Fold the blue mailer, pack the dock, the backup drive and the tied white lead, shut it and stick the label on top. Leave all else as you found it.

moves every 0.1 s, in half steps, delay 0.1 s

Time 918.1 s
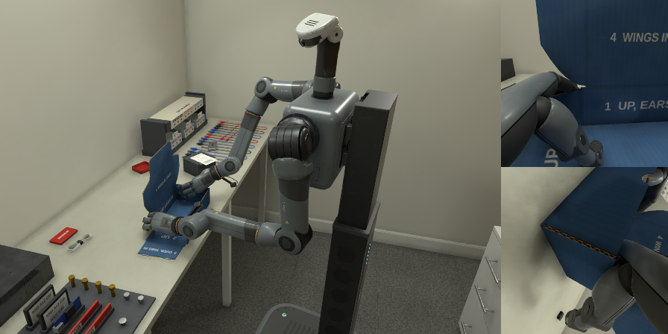C527 R441703607429545555447518417062t517508623i527587625m506585624r484586621e522603636 L422709549472570566594535503059t519490620i527414625m506414624r484414621e537670481

hold
hold
hold
hold
hold
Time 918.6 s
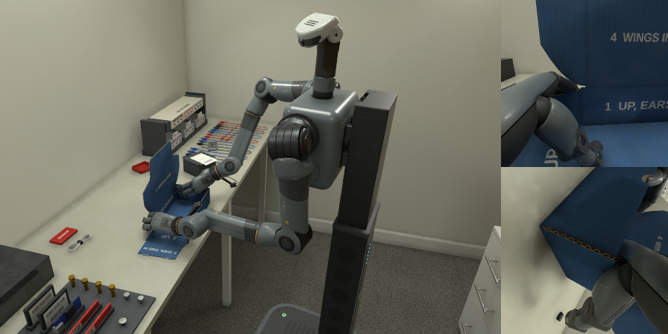C527 R441703606429545555447518417059t517508623i527582625m506585624r484586621e522603636 L422709549471569566594535503060t519490620i527413625m506414624r484414621e537670482

Li500504500
hold
Li500504500
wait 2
R496510505487504505500e521524514
R496514505475506508500e537544524
R496520506475506508500
R496524506483504506500
R496524505491504505500
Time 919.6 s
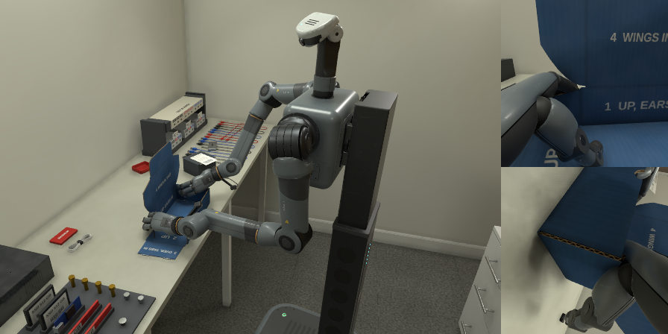C527 R441704607429548551444504417058t517508623i527580625m506585624r484586621e527609640 L422709549471570566594535503059t519490620i527415625m506414624r484414621e537670482

R496528505498506501500
R496532506502506499500i500495500 Li500503500
R497534508505506497500i499494500
R500536509505508497500 L497546499
R500538509505508497500e506532495
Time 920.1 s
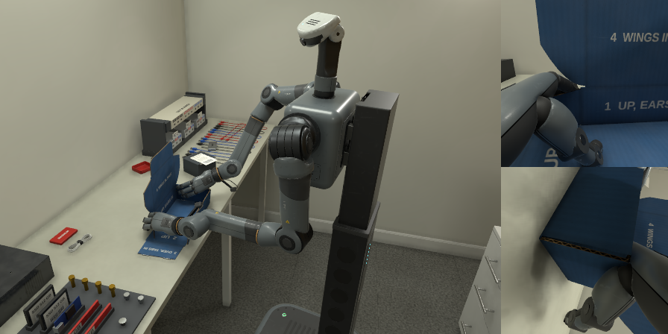C527 R441705607430551550442500418059t517508623i527580625m506585624r484588621e528611640 L422709549471569566593536503058t519489620i527415625m506414624r484414621e537670482

R500542509507508496500e509536495 Li500502500
R500542509507508496500e509534495
hold
L495546498
R497538508
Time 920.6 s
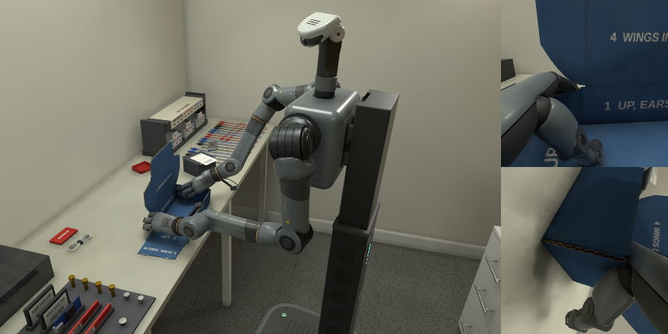C527 R441707607433555550442503419060t516507623i527581625m506586624r484589621e530612641 L423709549471569566593536503058t519489620i527414624m506414624r484414621e537670482

hold
hold
R496534511508506512500
R495532512508504516500
R496534513 Li500502501
R498538514508508507500
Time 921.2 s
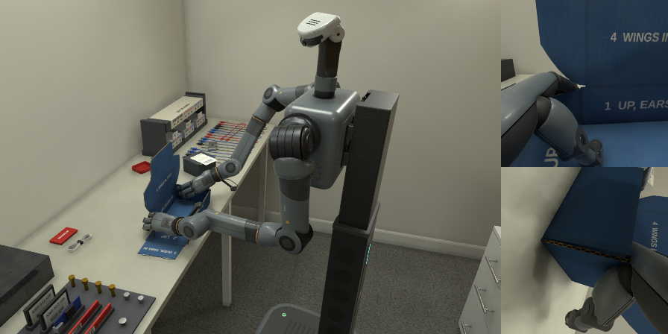C527 R441706607432554550442502419059t516507623i527581625m506586624r484588621e530613641 L423709549471569566593536503058t519489620i527414624m506414624r484414621e537670482

R498540514509508504500
R498540514511508504500
R498538514 Li500504500
hold
Li500504500
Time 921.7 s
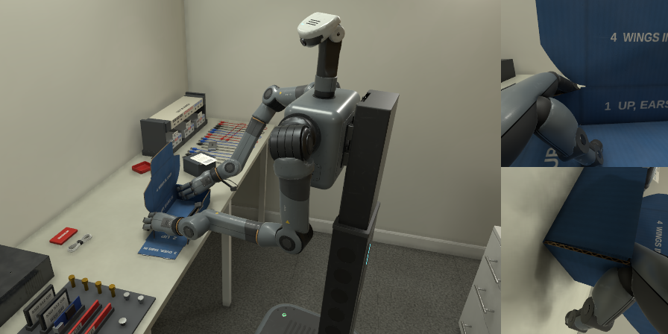C527 R442707607434555552440504420060t517507623i527581625m506586624r484589621e530613641 L423709549471569566593536503059t519489620i527414625m506414624r484414621e537670482

R499536516507506505500
hold
R498536514
R497534513510504506500i499494500m500498500r500497500
R492516506516492505500i500498500m500499500r500499500
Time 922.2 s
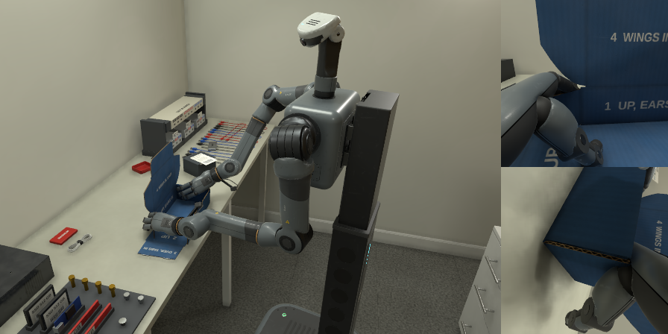C527 R442707607434555551441504420061t516507623i527581625m506587624r484590621e530613641 L423709549471569566593536503058t519489620i527414625m506414624r484414621e537670482

R488494499521480505500t500499500i500501500m500501500r500501500
R487476493514478502500
R488464490504484495500m500501500r500501500e497458508 L496546497
R495464489490492485500i500504500m500499500r500498500e504454512 L494536492
R498468492479498477500t500501500r500496500e515460517 L490526485
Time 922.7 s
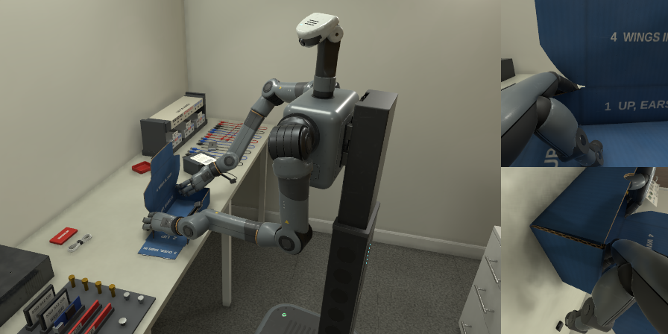C527 R441701605429554545454511412062t516506623i527582625m506587624r484590621e530607642 L422709549472570566594535503059t519490620i527415625m506414624r484414621e537670481

R500470496475500472500e521470519 L486516478489500496500i500502501
R503470492475502472500i500501499e525484519 L486508473485500492500
R501472488474506475500e523494515 L488500472483500488500e477498469
R501476488475510477500m500500501 L489494474484500486500t487509498i500499500e468496455
R502484490475514477500 L488486477484502486500t491508498i500497499e461494450
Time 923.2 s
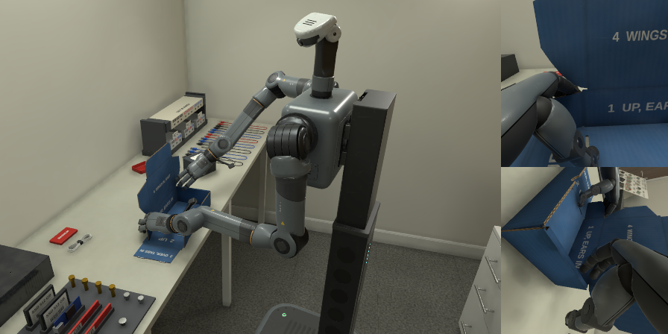C527 R442693603445578531453501412063t516507623i527586625m506586624r484587621e535599647 L420708544478577560596526502061t510494620i527418626m506414624r484414621e534670477

R502488490474520480500 L487482480484504486500t495506499i500496499e458492456
R501490493475522481500 L485482474484510486500t504501501e443486446
R500490491477520480500 L479486463483516484500t512493504
R499490489477520480500 L474488457483520484500t512492504
R501492488477522480500 L476492461484520486500t508493503
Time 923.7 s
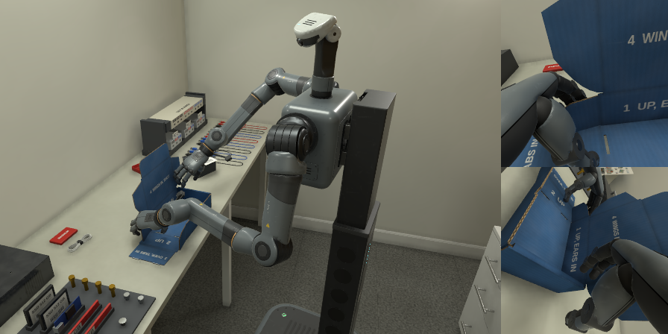C527 R443690600466592518437492422063t516507623i527586624m506586625r484587621e534596647 L416704535494587549599511491066t511497621i527414625m506414624r484414621e521667462

R502496486480526483500 L486494476489512492500t503497502
R501500484484528486500
R503502483485532488500 Lt501500500
R502502481487532488500 L501500497
R498502479487532488500
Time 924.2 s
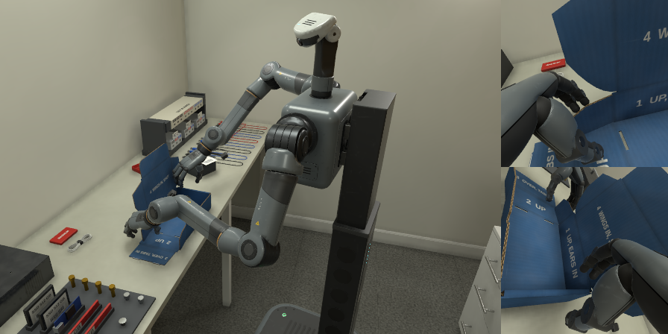C527 R444689595483598508418491443063t516507623i527586624m506586625r484586621e529589643 L414703531502590544598506483061t517492624i527414625m506414624r484414621e511662455

R499504480487534488500 L499502498
R500508482490534489500
R501512484492534488500
R499520485495534489500
R498528487497534490500
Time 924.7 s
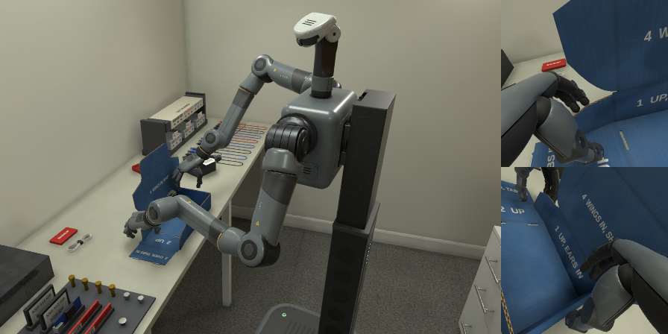C527 R444691590496600501404496473063t516507623i527586624m506586625r484586621e520580633 L414703531502590544598506483062t517492623i527414625m506414624r484414621e511662454

R498532487498534492500
R501544488498532492500t502502501e471520465
R504582489499520494500e485574497
R507616492t511505502r500500501e501624529
R487506502499500503500t512504502i500501500m500501500r500501501
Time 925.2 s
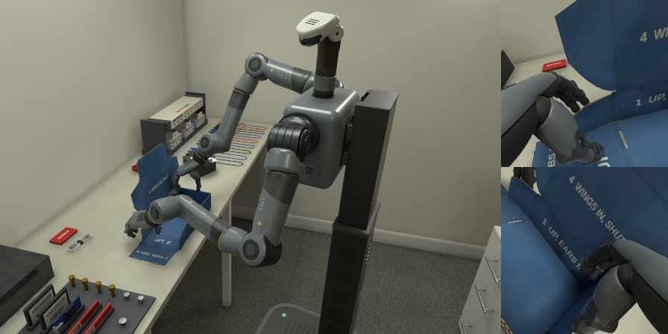C527 R442694588503600501400503496066t508504622i527586624m506586625r484586620e511577621 L414703530502590544598506483062t517492623i527414625m506414624r484414621e511662455

Rt514506502 L495502503
Rt509504501
Rt499500500
R504502498t496498499
R502502499t495498499 L499500503
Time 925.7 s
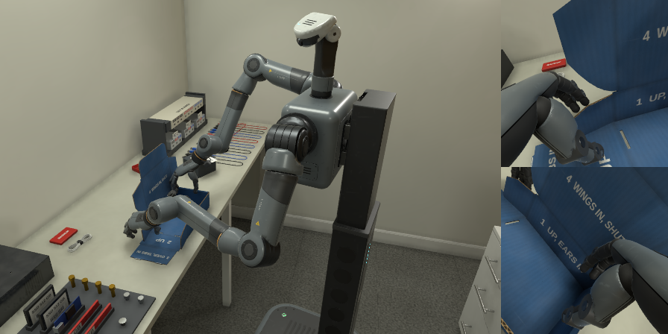C527 R441694588502600501400502497062t520508624i527587624m506587625r484587621e511577621 L414703530502590544598506484062t517492623i527414625m506414624r484414621e511662454

R501502497t497500500i500499501m500499500r500499500 L499502503
R505498484499504498500i500499500
R508498467497508499500t500501500e495504494
R508518462498508501500e496532506
R507548470498508501500e495568512
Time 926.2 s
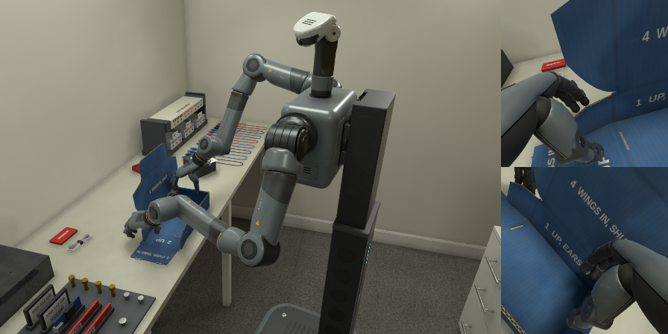C527 R442694584502600500400502501062t517508624i527586625m506586625r484587621e511577621 L414703531502590544598506484062t517492623i527414625m506414624r484414621e511662455

R504570482e501588520
R500576496500502500500e508598521
R500562500e514586520
R500544500e514564513
R500532500
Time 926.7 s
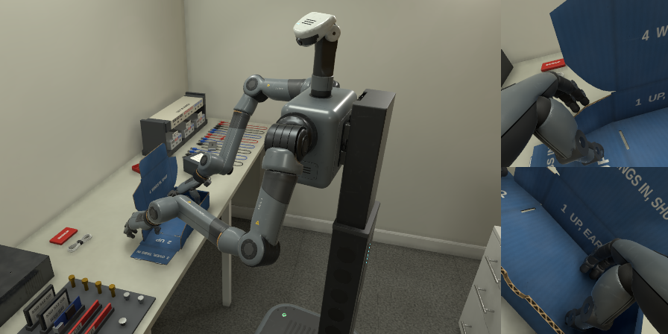C527 R442711581502600499400502504061t517508624i527585624m506585624r484587621e512598625 L414703531502590544598506483062t517492623i527414625m506414624r484414621e511662455

R504540500 L499502498
R504542500i500502501m500504501
Ri500503501
R507544501m500505501 L492506502
Ri500505501m500506502
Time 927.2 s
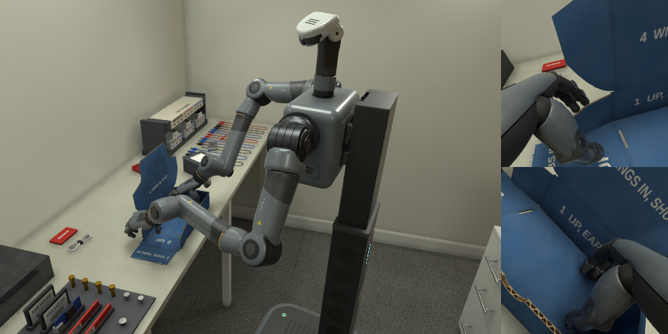C527 R442711581500600499400500504060t517506623i527583624m506583624r484587621e513602626 L414703531502590544598506483062t517492623i527414625m506414624r484414621e511662455

Rm500506502
Ri501506501m500507502
R507542501 L493506499499502498500
R507540501t501502500i501507500m500508501 L496514488496510493500
R507538501t501502501i501507500 L507522478495518489500
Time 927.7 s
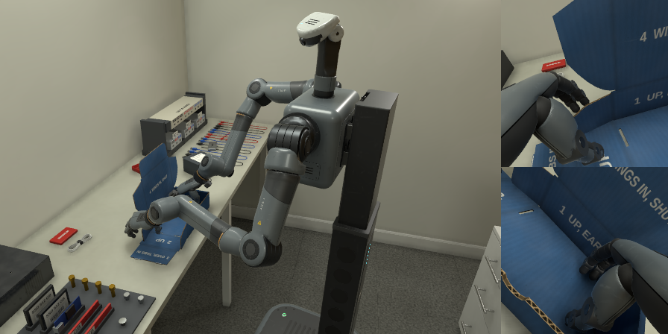C527 R442711581499600499400499504060t517507623i527583625m506584624r484587621e514603626 L415703530503590544598505482062t517492623i527414625m506414624r484414621e511662454

R505536502i501508500 L536514482495516491500
Rm500508502 L564504494
L575502520
Ri501509500 L568502546
L543502568493500499500i500503500
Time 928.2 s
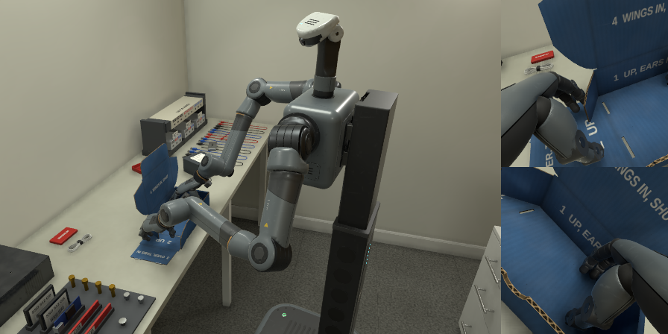C527 R442711581500600499400500504061t517508624i527585625m506587624r484587621e514602626 L430704529510591541596501474063t517492623i527412625m506414624r484414621e517659447

Rt501500500i501508499 L516502584489500501500
L485504589489500501500
R505536502t500504500i500499500m500501501 L467504575492502502500
Rt501512500i499491501m500498501 L487504518500502500500
Rt501519498i499487500m500496500 L518504460507500496500
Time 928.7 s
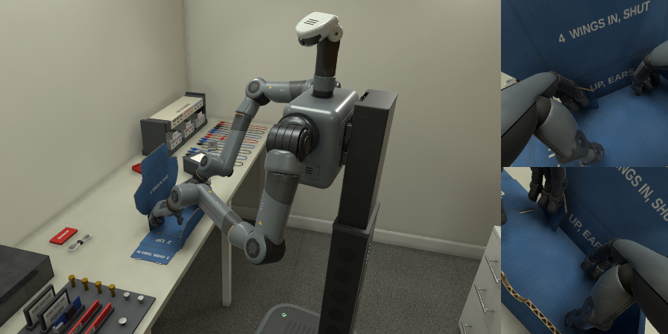C527 R442711581501600500400501504065t517507624i528592624m506585624r484587621e513602626 L431704548509594534596501474061t517492623i527415625m506415625r484414621e515665461

Rt501520498 L517504424512500496500i500499500
Ri499488500m500496500 L499500415510500497500
Rt501512499m500497500 L484498416505500497500
Rt501506500i499491500m500499501 L477496420
Rt501503501i499493501m500500501 L474498419
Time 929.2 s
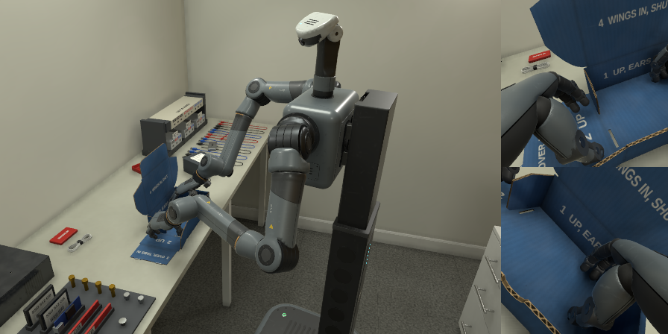C527 R442711581500600499400500504056t516513623i527588624m506583623r484587621e513602626 L433703528510591541597501474061t517492623i527415625m506414624r484414621e522660447

Rt501500501i500494501m500501501 L479502423
Rt501499501i500495501m500502501 L505506448
Rt501498500i500496500 L535506476e536480473
Rt501498500i500497500 L548506489e546484481
R512536501t501497500 L548506498
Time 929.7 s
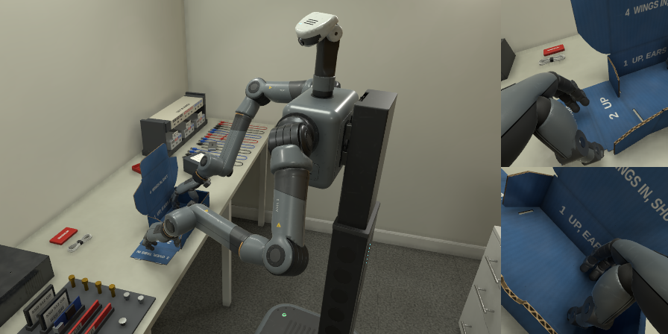C527 R441711581500600499400500504056t516513623i527587625m506583624r484587621e513602626 L436703513511591541596501474061t517492623i527415625m506414624r484414621e526653436

Rm500503501 L534510532
R510536502i500497500 L513512565
Rt501496501 L468508566
L428504552
L420502554
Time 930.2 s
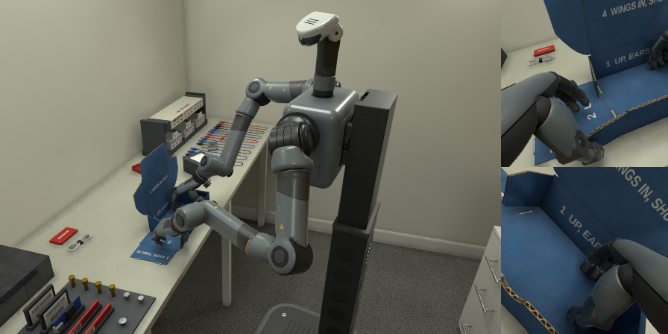C527 R442711581500600499400500504056t516513623i527588624m506583624r484587621e513602626 L438704523510591540597501474062t517493623i527415625m506414624r484414621e530657442

Ri500498500 L439500569
L476502584494500501500
L504502588490500503500t500498501
L512502559493500504500
Lt501498501i500499500
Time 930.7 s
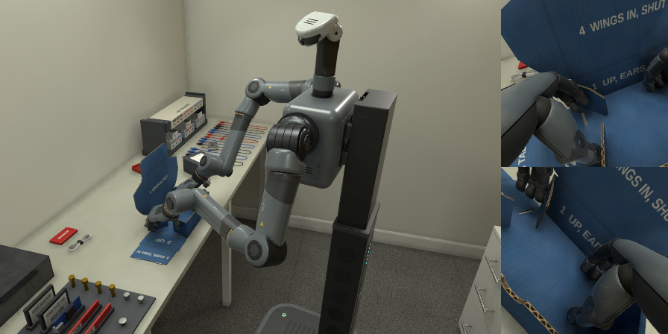C527 R441711581501600499400501504056t516513623i527587624m506583624r484587621e513602626 L430704542510592537596500473062t516493624i527415625m506414624r484414621e515663456

R512536501501500497500 L497504504
Lt502499500
Lt502500500
hold
Lt501501499
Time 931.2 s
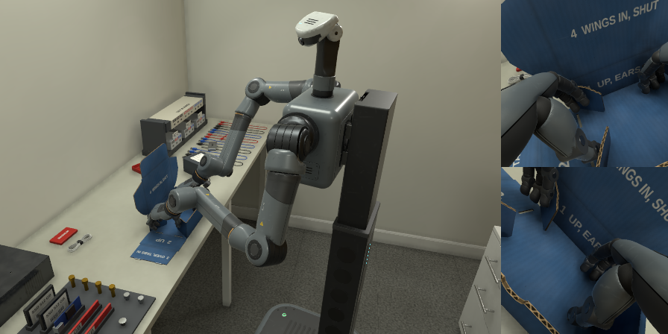C527 R441711580501600500400501504056t516513623i527588624m506583624r484587621e513602626 L431704543509593536596501473060t517491624i527415625m506414624r484414621e516664458

Li500499500
Lt501502499e490496489
Lt501502500e476484474
Li500499500e466476464
Le461472464
L499504503499500498500t500502500e462472465
